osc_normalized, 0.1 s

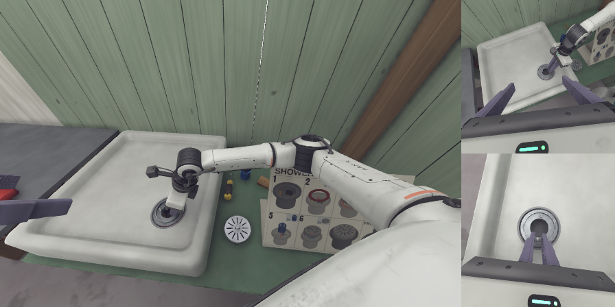R 477 29 110, 19 32 -93, 86 -50 0, 17. L 410 202 405, 42 -41 -81, -70 -71 -1, 128. Base. Head -25 42. Camera 146 -35 620, 68 -31 -67, -42 -91 0

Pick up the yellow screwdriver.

[-0.001, 0.000, 0.029, 0.000, 0.000, 0.000, 0.65, 0.000, 0.000, 0.000, 0.000, 0.000, 0.000, -1.00, 0.000, 0.000, 0.000, 0.000, 0.000]
